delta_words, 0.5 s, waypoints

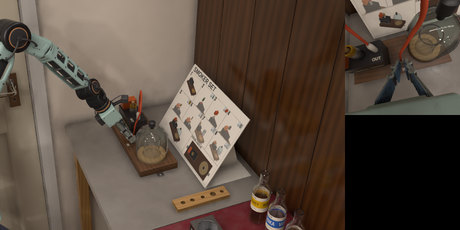R -122 1191 1602, 50 85 19, 40 -3 -92, 14. Base. Camera 1261, 2 56 83, 100 -3 0

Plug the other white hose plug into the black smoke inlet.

R left 2 down 30 near 4 tipnear 1 tipleft 2 close 6 B500500500
